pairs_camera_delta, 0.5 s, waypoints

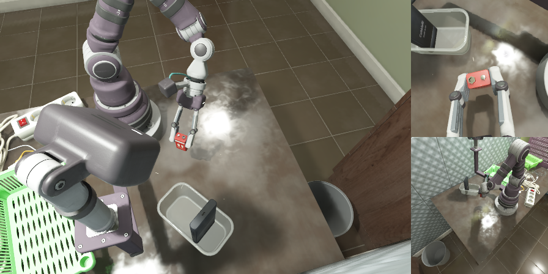R -52 0 577, -25 89 37, -92 -34 20, 25. Camera 1363, 0 -53 -85

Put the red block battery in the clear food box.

position x=-11 y=+118 z=-62 rotation rx=-2.1 ry=+8.0 rz=+14.9 grip=-25
